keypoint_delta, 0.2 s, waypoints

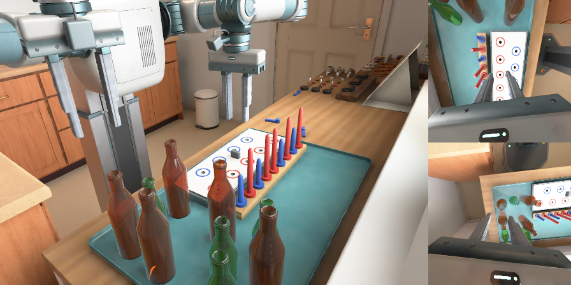R -202 185 435, 0 100 0, 79 0 61, 50. L 45 295 702, 0 100 0, -88 0 47, 36. Base. Camera 498, -2 47 88, 100 5 0

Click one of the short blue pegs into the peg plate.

L500500477506500511493500491 B500500500
